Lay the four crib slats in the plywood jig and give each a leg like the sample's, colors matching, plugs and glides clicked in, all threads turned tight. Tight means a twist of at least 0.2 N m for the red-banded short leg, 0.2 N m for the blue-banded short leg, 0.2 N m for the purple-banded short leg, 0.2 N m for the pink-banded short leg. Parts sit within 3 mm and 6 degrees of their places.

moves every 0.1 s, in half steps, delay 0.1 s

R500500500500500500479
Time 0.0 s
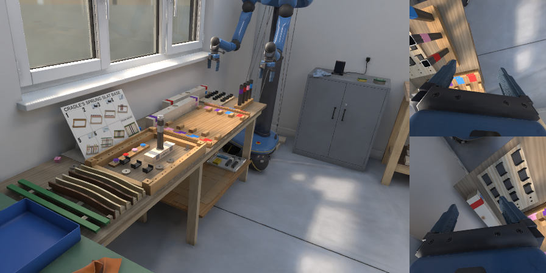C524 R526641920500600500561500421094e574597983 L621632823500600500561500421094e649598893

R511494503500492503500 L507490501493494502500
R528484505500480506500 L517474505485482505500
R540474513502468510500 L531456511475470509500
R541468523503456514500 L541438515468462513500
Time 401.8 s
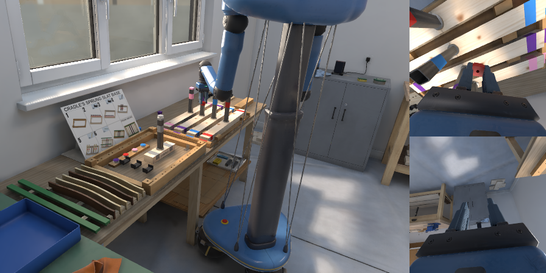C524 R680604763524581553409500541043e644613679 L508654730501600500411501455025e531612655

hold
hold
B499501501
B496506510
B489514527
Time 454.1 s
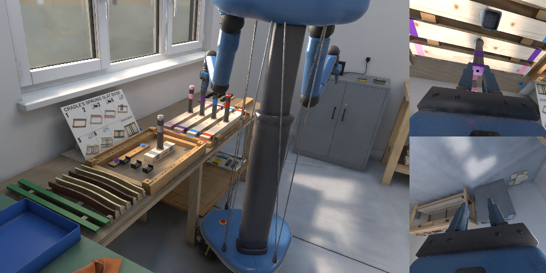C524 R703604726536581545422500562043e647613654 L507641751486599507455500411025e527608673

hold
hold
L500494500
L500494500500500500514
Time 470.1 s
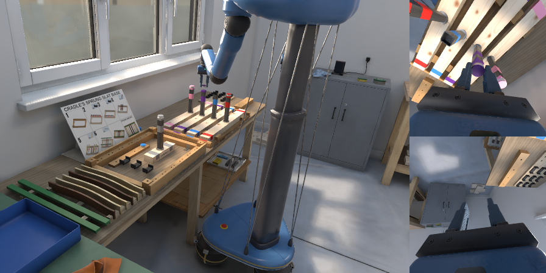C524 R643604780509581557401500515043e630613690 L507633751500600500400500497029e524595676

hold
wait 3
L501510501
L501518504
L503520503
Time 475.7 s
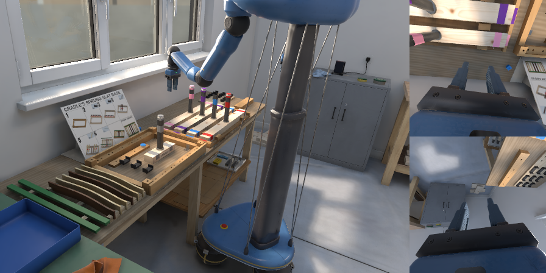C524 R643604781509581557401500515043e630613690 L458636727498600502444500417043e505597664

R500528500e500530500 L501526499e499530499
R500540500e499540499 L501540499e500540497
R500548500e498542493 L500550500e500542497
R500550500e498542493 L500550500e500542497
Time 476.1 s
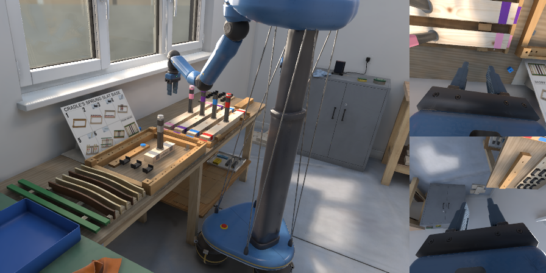C524 R643612781509581557401500515043e630618690 L458643727498600502444500417043e506603664

R500542500e500540497 L500540500e500540500
R501538499e500540500 L500536500e500540500
R501538499e500540500 L500538500e500540500
R500538500e500540500 L500538500e499540499
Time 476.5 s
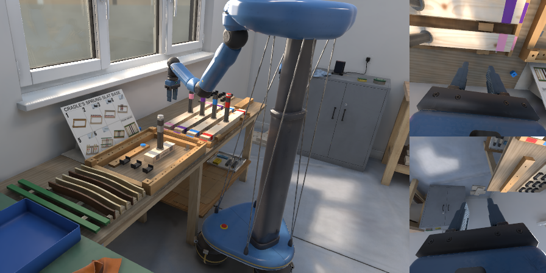C524 R643622781509581557401500515043e629627689 L458653727498600502444500417043e506612664

R500538500e500540500 L500538500e499540499
R500538500e500540500 L500538500e500540500
R499538499e500540500 L500536500e500540500
R499532499e500540506 L500532500e499540501
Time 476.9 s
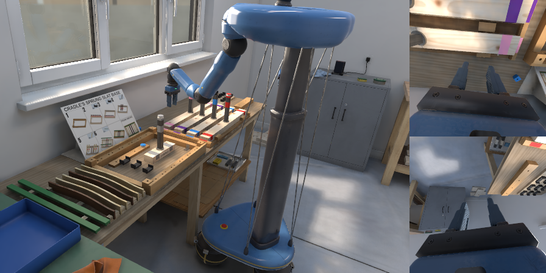C524 R643629781509581557401500515043e629636689 L458661727498600502444500417043e506621664

R501522499e502534513 L500522500e499534501
hold
hold
hold
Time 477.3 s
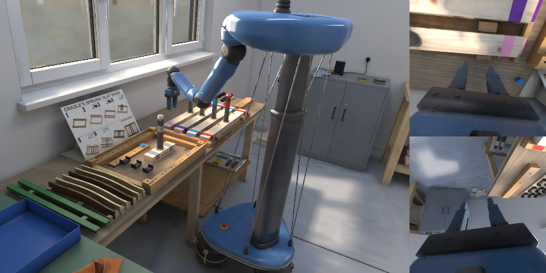C524 R643634781509581557401500515043e630643691 L458666727498600502444500417043e505628664

L500502497
hold
L496502496500496500500
L477506486501486499500
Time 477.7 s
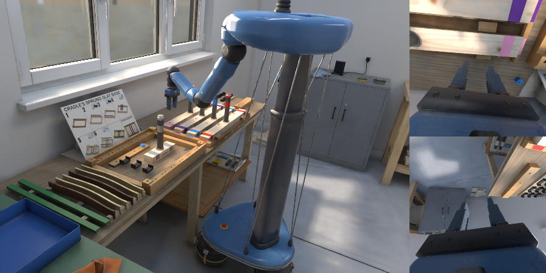C524 R643634780509581557401500515043e630643690 L458666726498600502444500417043e505627664

L454512472501474499500
L427520454499458499500
L407526440499446499500
L397528436500442500500
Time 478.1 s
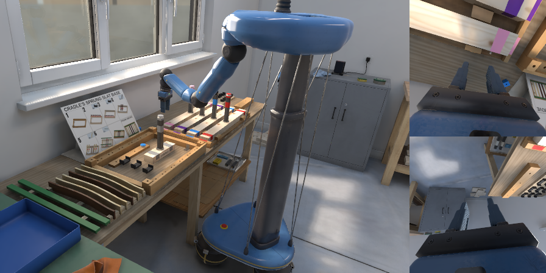C524 R643634780509581557401500515043e630643690 L445669719499600501467501406043e501626662

L397528436500440500500
L397530436499440499500
L400530439499442499500
L417532447499450501500
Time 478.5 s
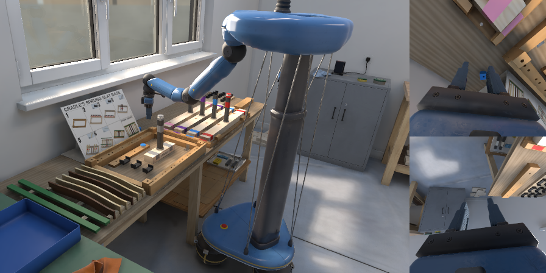C524 R643634780509581557401500515043e630643690 L422676704500600500512500401043e489621658

L439534460499462501500
R500500500 L464534479499480501500
L486530492
L499516499501498501500
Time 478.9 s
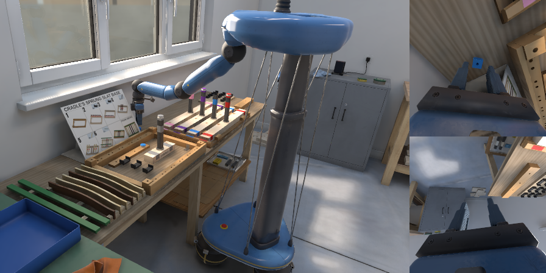C524 R643634780509581557401500515043e630643690 L411684697500600499535499406043e479614657

hold
hold
L500500500
hold
hold
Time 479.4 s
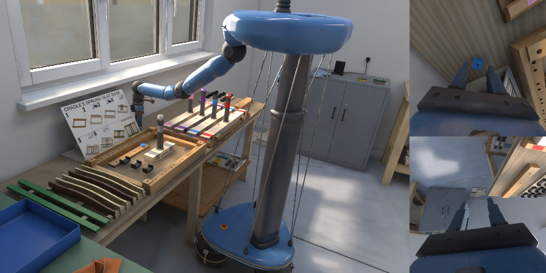C524 R643634780509581557401500515043e630643690 L411685697500600500536500407043e479614657

hold
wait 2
L501500501
hold
hold
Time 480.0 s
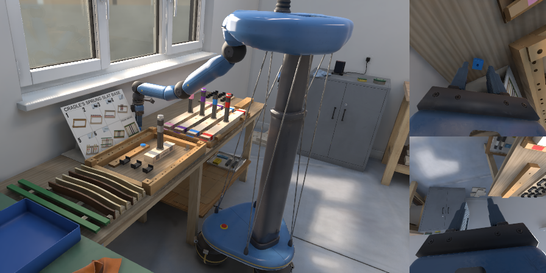C524 R643634780509581557401500515043e630643690 L411685697500600500536500407043e479614657

L500500500
L500514500
L500526500
L501530501
L501528501
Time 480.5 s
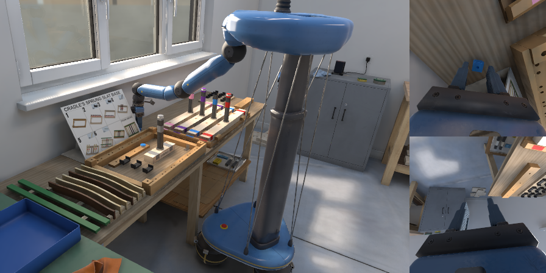C524 R643634780509581557401500515043e630643690 L411688697500600500536500407043e478613658

L500518500
hold
hold
L501498499500500500460
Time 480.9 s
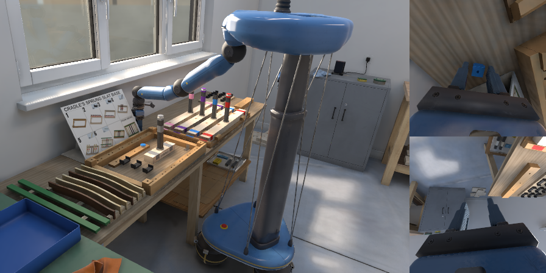C524 R643634780509581557401500515043e630643690 L411692698500600500536500407043e477611658

L501498499500500500460
L500500500500500500460
L500500500500500500463
hold
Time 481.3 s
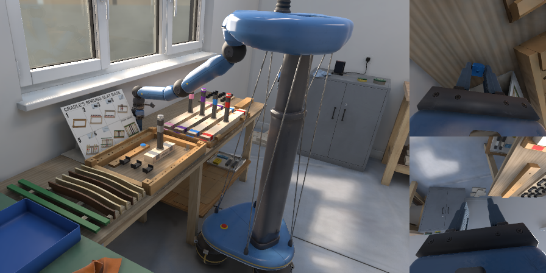C524 R643634780509581557401500515043e630643690 L411692697500600500536500407026e477611658

hold
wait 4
L500494500
L501486501
L516476507500504500500
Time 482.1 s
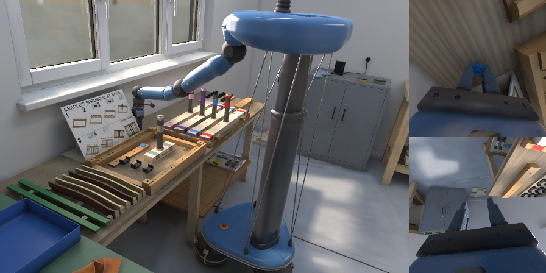C524 R643634780509581557401500515043e630643690 L411692697500600500536500407025e477611658

L533468512500508500500
L551464519500510500500
L568464525500514500500
L585468533500518500500
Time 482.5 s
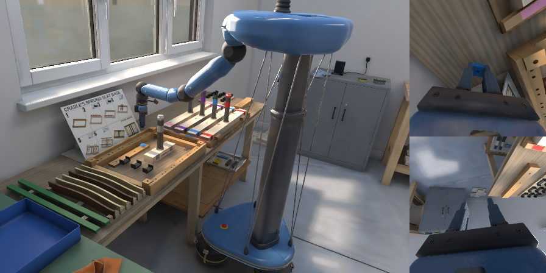C524 R643634780509581557401500515043e630643690 L416686699499600500532500405025e484619657

L595468537499520499500
L601470540499520499500
L602472541501520499500
L604472540501522499500
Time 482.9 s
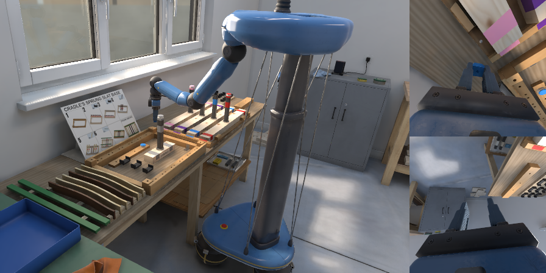C524 R643634780509581557401500515043e630643690 L438678708499600500517500401025e498628656

L601474540500522500500
L592478537499520499500
L578480531500516497500
L557484525501512499500
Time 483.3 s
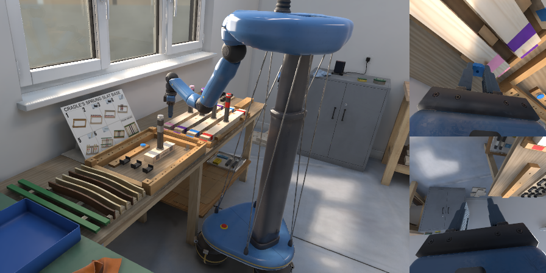C524 R643634780509581557401500515043e630643690 L459672716499600500501500400025e509632656

L538490515501508499500
L518496507
hold
hold
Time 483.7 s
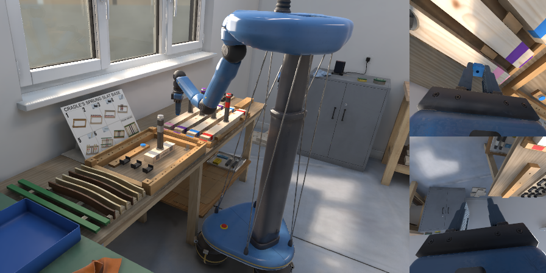C524 R643634780509581557401500515043e630643690 L469670720500600501495501400025e513633657

hold
R500496500 L500496500
R500488500e500488500 L500488500e500488500
R500476500e500474497 L500476500e500474500
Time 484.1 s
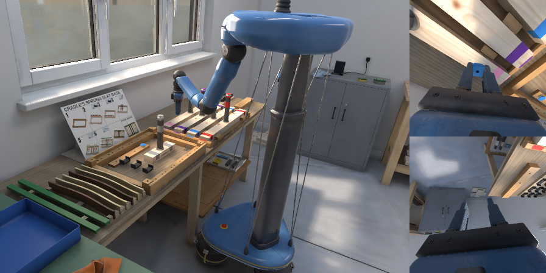C524 R643634780509581557401500515043e630643691 L469669720500600501495501400025e513633657

R500464500e500462497 L500464500e500462500
R501454499e500458503 L500454497e500458500
R501446499e502456510 L499446499e499456501
R500450500e502458507 L500450500e499458501
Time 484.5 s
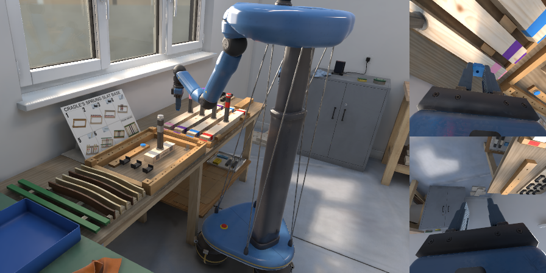C524 R643625780509581557401500515043e630635691 L468660720500600501495501400025e513626657

R500458500e500460500 L500458500e501460501
R500462500e499460499 L500462500e500460500
R500460500e500460500 L500460500e500460500
R500460500e500460500 L500458500e500460500
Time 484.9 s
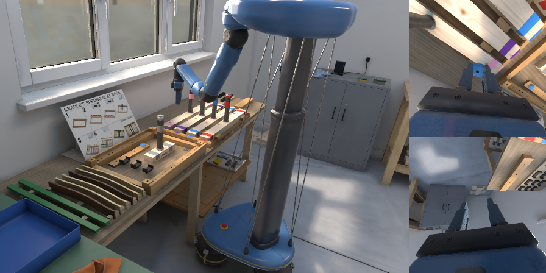C524 R643616781509581557401500515043e630626692 L468652720500600501495501400025e512616657

R500460500e500460500 L500458500e500460500
R500460500e500460497 L500460500e500460500
R500458500e500460500 L500460500e500460500
R500460497e500460500 L501460499e500460500
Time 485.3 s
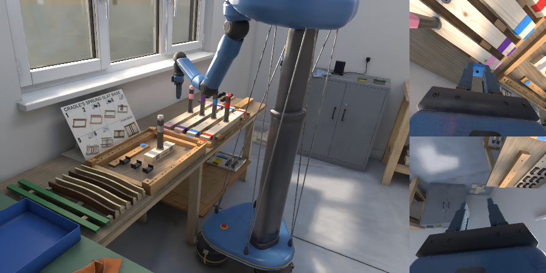C524 R643606781509581557401500515043e630617692 L468641720500600501495501400025e512607657

R500462497e500460497 L501462499e501462499
R500462500e500460497 L500462500e500460500
R500464500e499460496 L500464500e500460500
R500472500e498462490 L500472500e503462497
